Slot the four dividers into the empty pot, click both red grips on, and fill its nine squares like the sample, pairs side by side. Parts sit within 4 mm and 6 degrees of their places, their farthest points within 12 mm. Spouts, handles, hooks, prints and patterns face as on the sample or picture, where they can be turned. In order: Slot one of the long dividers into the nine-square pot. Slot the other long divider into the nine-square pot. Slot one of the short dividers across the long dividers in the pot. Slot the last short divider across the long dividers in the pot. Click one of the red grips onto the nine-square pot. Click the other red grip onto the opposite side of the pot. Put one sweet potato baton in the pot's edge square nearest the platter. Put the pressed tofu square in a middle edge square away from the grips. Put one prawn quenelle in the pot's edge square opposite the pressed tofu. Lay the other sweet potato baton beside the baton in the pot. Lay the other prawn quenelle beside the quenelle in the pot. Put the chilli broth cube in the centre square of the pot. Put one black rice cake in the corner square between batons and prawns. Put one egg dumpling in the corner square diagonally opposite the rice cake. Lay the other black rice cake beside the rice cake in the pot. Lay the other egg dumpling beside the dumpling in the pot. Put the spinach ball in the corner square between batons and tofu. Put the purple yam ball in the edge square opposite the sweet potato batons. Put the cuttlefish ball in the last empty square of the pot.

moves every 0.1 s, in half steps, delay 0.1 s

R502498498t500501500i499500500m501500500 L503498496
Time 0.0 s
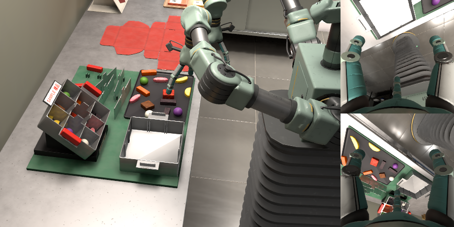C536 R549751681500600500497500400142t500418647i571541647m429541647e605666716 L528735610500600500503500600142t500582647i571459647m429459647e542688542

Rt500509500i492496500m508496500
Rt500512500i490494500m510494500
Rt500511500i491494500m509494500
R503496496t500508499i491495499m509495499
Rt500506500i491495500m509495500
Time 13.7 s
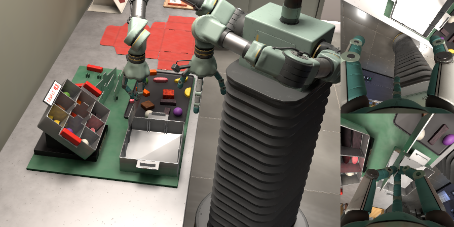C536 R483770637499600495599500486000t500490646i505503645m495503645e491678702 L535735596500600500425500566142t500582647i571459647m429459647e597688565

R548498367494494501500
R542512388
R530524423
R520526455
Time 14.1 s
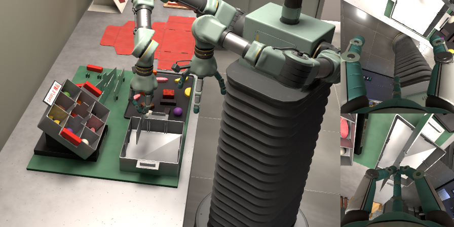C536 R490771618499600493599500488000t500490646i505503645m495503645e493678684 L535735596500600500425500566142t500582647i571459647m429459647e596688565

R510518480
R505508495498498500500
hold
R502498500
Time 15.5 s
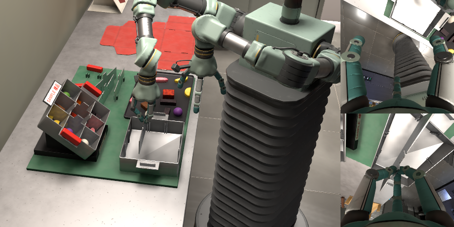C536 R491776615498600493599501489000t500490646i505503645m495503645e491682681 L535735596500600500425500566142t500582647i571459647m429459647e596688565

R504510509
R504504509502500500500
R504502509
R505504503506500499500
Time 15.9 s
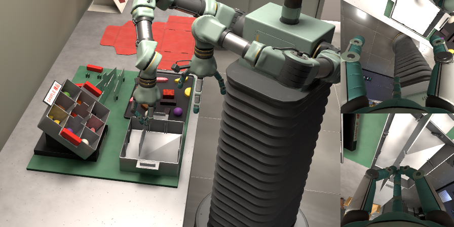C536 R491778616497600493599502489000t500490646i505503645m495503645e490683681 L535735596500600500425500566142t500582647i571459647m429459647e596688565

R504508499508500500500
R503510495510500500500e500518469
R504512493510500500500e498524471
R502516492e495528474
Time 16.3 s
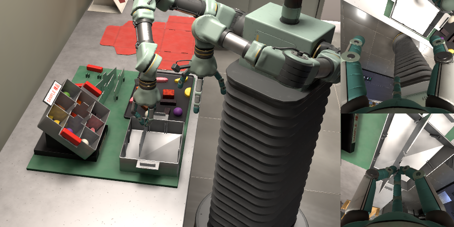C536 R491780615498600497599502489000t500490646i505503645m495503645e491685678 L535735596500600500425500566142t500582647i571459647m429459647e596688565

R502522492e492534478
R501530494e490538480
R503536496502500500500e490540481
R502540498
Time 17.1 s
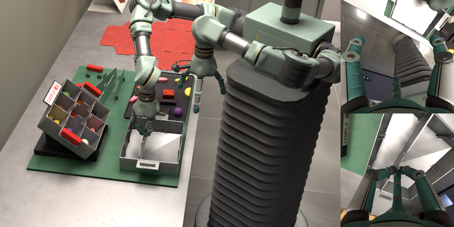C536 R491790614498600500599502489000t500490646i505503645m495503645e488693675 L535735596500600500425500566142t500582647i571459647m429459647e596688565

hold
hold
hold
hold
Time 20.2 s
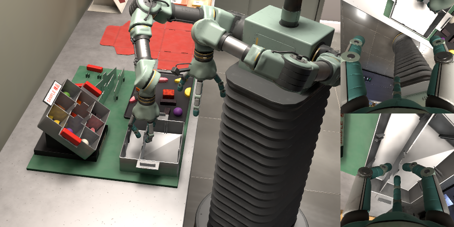C536 R491792615498600500599501489028t500478647i519511646m480511647e488695675 L535738596500600500425500566142t500582647i571459647m429459647e596691565

R504440501
R504446501
R504460501
hold
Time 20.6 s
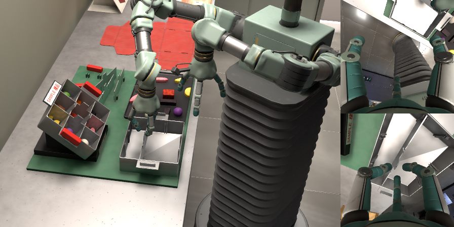C536 R491784615498600499599502489028t500478647i519511646m480511647e490690677 L535738596500600500425500566142t500582647i571459647m429459647e596691565

hold
hold
hold
hold
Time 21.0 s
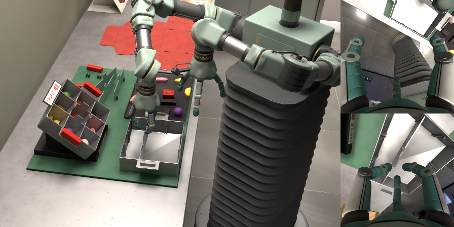C536 R491783615498600500599501489028t500478647i519511646m480511647e490690677 L535738596500600500425500566142t500582647i571459647m429459647e596691565

R502496502
R492490507501502504500
R479484514501502506500
R464474525500504508500
R448464534501506513500
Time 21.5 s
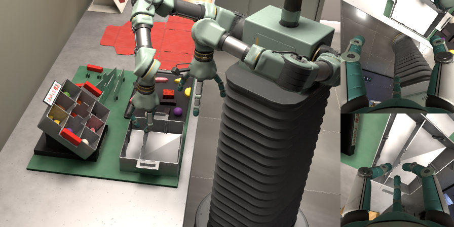C536 R488782616496600500599504488028t500478647i519511646m480511647e490688679 L535738596500600500425500566142t500582647i571459647m429459647e596691565

R435454546501508515500
R423446557503508517500
R413438572502510519500
R405430584504512521500
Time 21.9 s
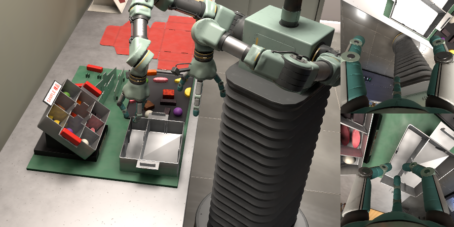C536 R476774624488599501598512484028t500478647i519511646m480511647e491683687 L535738596500600500425500566142t500582647i571459647m429459647e596691565

R401422600504514521500
R401418614504516521500
R402416629504518521500e514474599
R407418640504520519500e517480604
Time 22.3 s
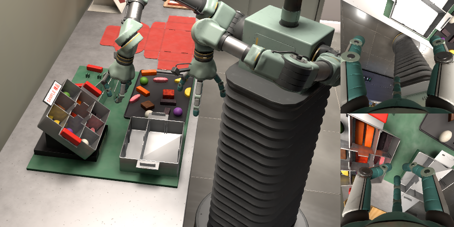C536 R459762641477597503594523476028t500478647i519511646m480511647e493677701 L535738596500600500425500566142t500582647i571459647m429459647e596691565

R413422651505522517500e520486608
R423428662505522515500e526494612
R434438668504522511500e527502614
R448452671502522509500e529514616
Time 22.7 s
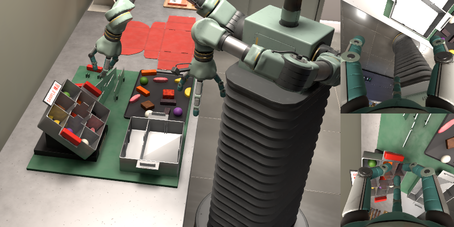C536 R446751665470595508589531466028t500478647i519511646m480511647e497676720 L535738596500600500425500566142t500582647i571459647m429459647e596691565

R460468671501522504500e528524612
R474484666502520500500e527538608
R486502656501518496500e524550601
R495520642499516494500e519562594
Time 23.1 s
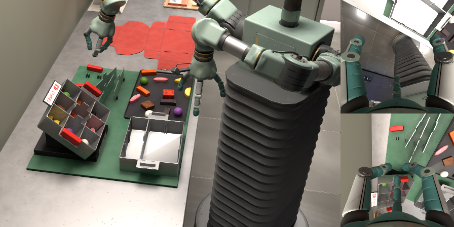C536 R440747688469595511585532458028t500478647i519511646m480511647e500679735 L535738597500600500425500566142t500582647i571459647m429459647e597691564

R502536627498512489500e517570585
R510548608497510487500e511578574
R517560587495504485500e506584560
R519568563495500483500e502590549
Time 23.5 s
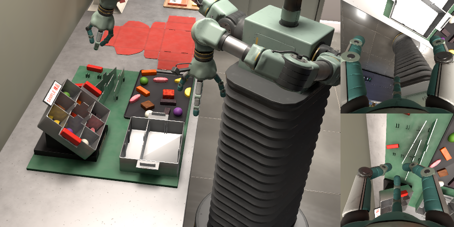C536 R440754710477597510583525451028t500478647i519511646m480511647e504692753 L535738597500600500425500566142t500582647i571459647m429459647e597691564

R522572541493496482500e493592533
R522574523493494482500e489592522
R522572504493490482500e485592511
R521568488495486485500e480592500
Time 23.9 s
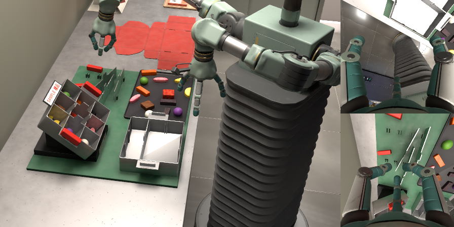C536 R443766715486599506587515453028t500478647i519511646m480511647e504706758 L535738596500600500425500566142t500582647i571459647m429459647e597691564

R522562474495484485500e477586491
R520554463495482487500e473576482
R518548455497482487500e473570474
R515540450496480489500e472564470
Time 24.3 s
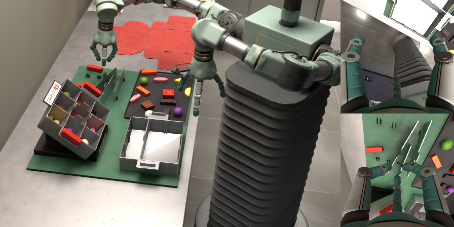C536 R445775711493600503591508459028t500478647i519511646m480511647e502715758 L535738596500600500425500566142t500582647i571459647m429459647e597691564

R513532448498480491500e472560468
R513524450497482493500e474550468
R510518451497482495500e474542466
R509512455499484496500e476534468
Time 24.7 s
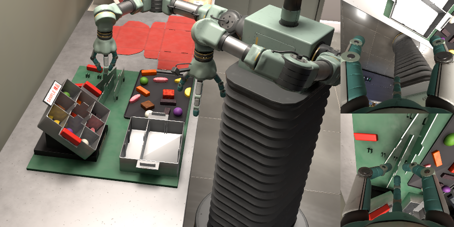C536 R447781702498600501595502470028t500478647i519511646m480511647e497725752 L535738596500600500425500566142t500582647i571459647m429459647e597691564

R509508459499486496500e480526469
R507504467498488498500
R506502473498490498500
R504500480
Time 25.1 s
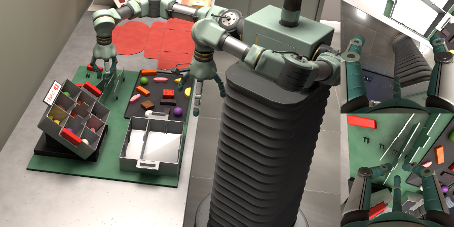C536 R448782696500600500597500477028t500478647i519511646m480511647e495728749 L535738596500600500425500566142t500582647i571459647m429459647e597691564

R504498489500496500500
R503498495
hold
hold
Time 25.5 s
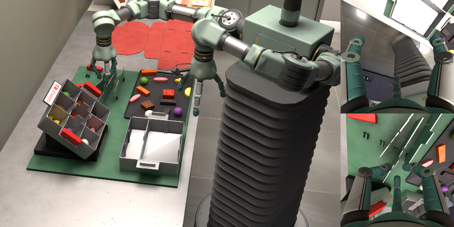C536 R448783694500600500598500479028t500478647i519511646m480511647e494729748 L535738596500600500425500566142t500582647i571459647m429459647e597691564

hold
R504504501
R504514499
R504532499
R502546498
R502556500
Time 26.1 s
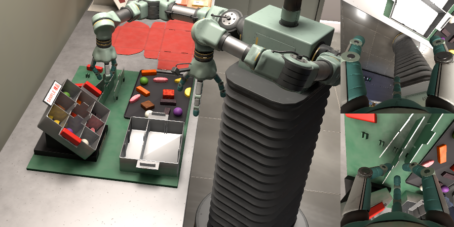C536 R448786694500600500598500479028t500478647i519511646m480511647e494730747 L535738596500600500425500566142t500582647i571459647m429459647e597691564

R504558501
R504548501
R504534501
R504518501
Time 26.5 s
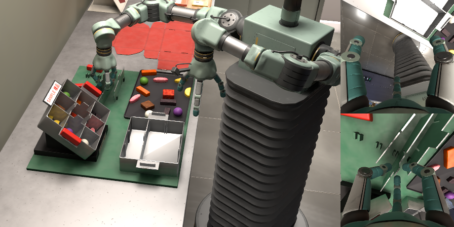C536 R448795694500600500598500479028t500478647i519511646m480511647e494732747 L535738596500600500425500566142t500582647i571459647m429459647e597691564

R504508501
hold
hold
hold
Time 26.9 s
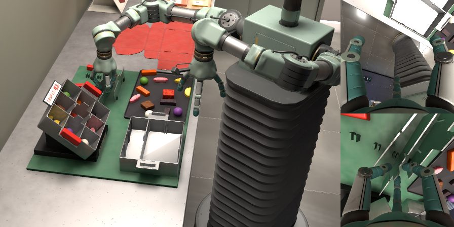C536 R448797694500600500598500479028t500478647i519511646m480511647e494732747 L535738596500600500425500566142t500582647i571459647m429459647e597691564

hold
Rt500505500i497498500m505498500
hold
Rt500505500i496498500m505497500
Rt500505500i496498500m505497500
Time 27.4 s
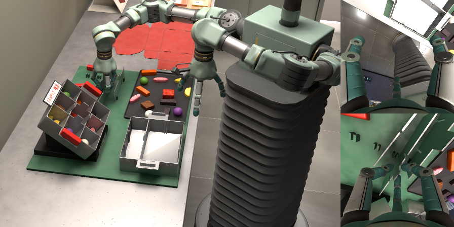C536 R448797694500600500598500479020t500482647i516509646m485509647e494732747 L535738596500600500425500566142t500582647i571459647m429459647e597691564

Rt500505500m505497500
Rt500505500i496498500m505497500
Rt500505500i496498500m505497500
Rt500505500i496498500m505497499
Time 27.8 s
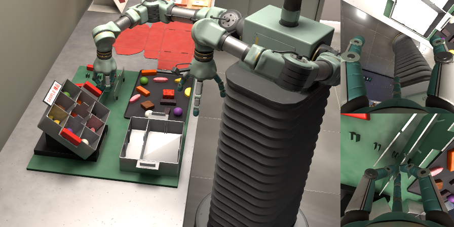C536 R448797694500600500598500479010t500488647i513507646m489506647e494732747 L535738596500600500425500566142t500582647i571459647m429459647e597691564

Rt500503500i496498500m505497499
Rt500499499i496497500m500499499
Rt500499499i496497500m500499499
Ri495497499
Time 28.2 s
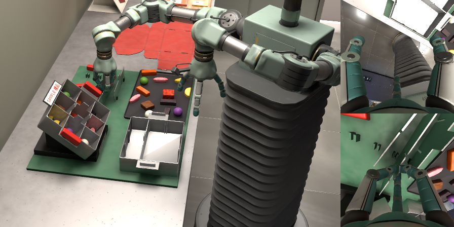C536 R448797694500600500598500479005t500488647i508505647m492505647e494732747 L535738596500600500425500566142t500582647i571459647m429459647e597691564

hold
Rt500510496i490493493m511493494
Rt500518490i480488484m521487485
Rt500523485i474484476m527484477
Rt500522486i475485478m526485478
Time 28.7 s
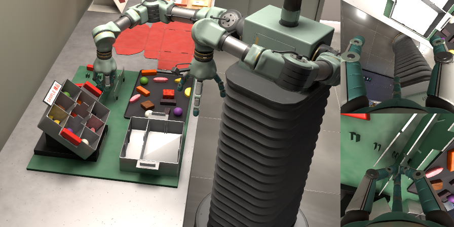C536 R448797694500600500598500479000t500490646i505504646m494504645e494732747 L535738596500600500425500566142t500582647i571459647m429459647e597691564

hold
hold
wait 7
R504488501
R504476501
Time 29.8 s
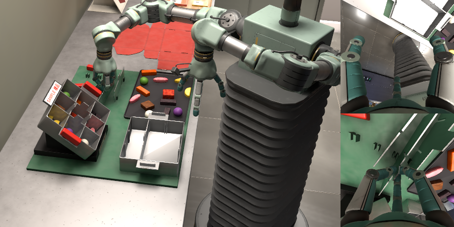C536 R448797694500600500598500479000t500491646i505504645m494504645e494732747 L535738596500600500425500566142t500582647i571459647m429459647e597691564

R504458501
R502438500
R504414501
R504394499
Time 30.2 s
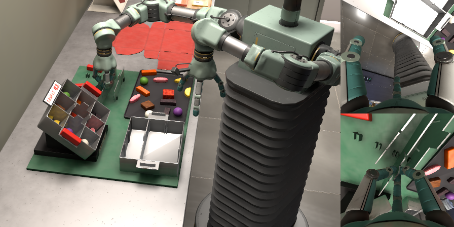C536 R448791694500600500598500478000t500491646i505504645m494504645e494730748 L535738596500600500425500566142t500582647i571459647m429459647e597691564

R504382499
R504376499
R504376501
R504376501
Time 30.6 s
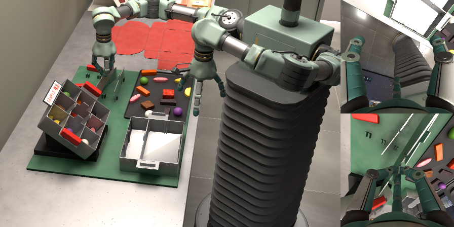C536 R448774694500600500598500479000t500491646i505504645m494504645e493727746 L535738596500600500425500566142t500582647i571459647m429459647e597691564

R509380494
R518388481
R538416455498498500500e482468468 Le495504503
R561456421498496502500e486476469
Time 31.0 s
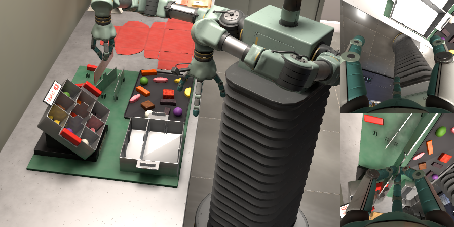C536 R448756693500600500598500478000t500491646i505504645m494504645e491723742 L535738596500600500425500566142t500582647i571459647m429459647e597691564

R581492394e483482462
R593512378498496502500e477496452
R598522373496496499500e473506441
R600524372496496499500e468518428
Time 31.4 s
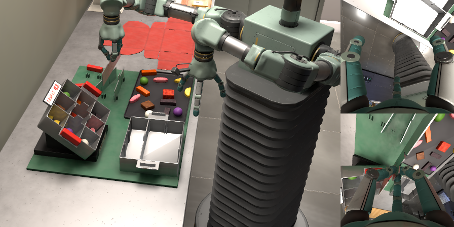C536 R460754677499600499598501481000t500491646i505504645m494504645e488721736 L535738596500600500425500566142t500582647i571459647m429459647e597691564

R600526372496496499500
R601524370496496499500
R601524370496494499500e471524396
R600524372494494501500e476522389
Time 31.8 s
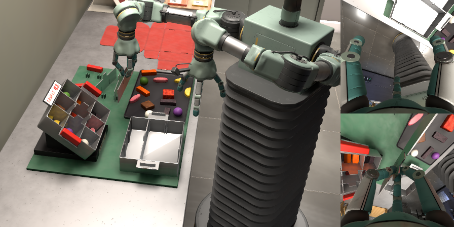C536 R475759657499600497599500483000t500491646i505504645m494504645e483725721 L535738596500600500425500566142t500582647i571459647m429459647e596691564

R598524371
R598524371496496501500
R598528371496496499500e493524366
R598534373496496499500e502524364
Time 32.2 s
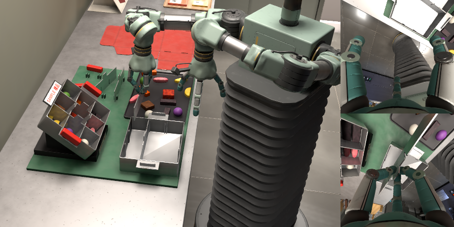C536 R488763639499600495599501485000t500491646i505504645m494504645e481727707 L535738596500600500425500566142t500582647i571459647m429459647e596691564

R592542382496496499500
R580550398496496501500
R561554423
R540546453
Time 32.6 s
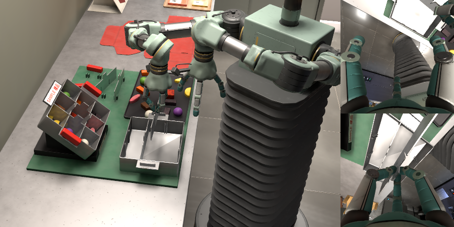C536 R503771618499600493599500488000t500491646i505504645m494504645e482733684 L535738596500600500425500566142t500582647i571459647m429459647e596691564

R521534476
R510518492
R507508497
R504500499
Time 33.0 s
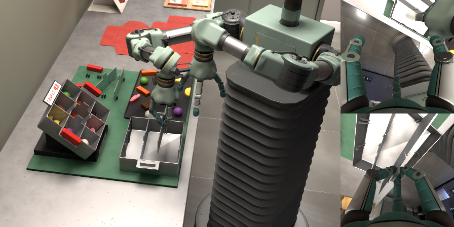C536 R507777614499600493599500488000t500491646i505504645m494504645e484737681 L535738596500600500425500566142t500582647i571459647m429459647e596691564

hold
hold
hold
hold
R505498497500498502500
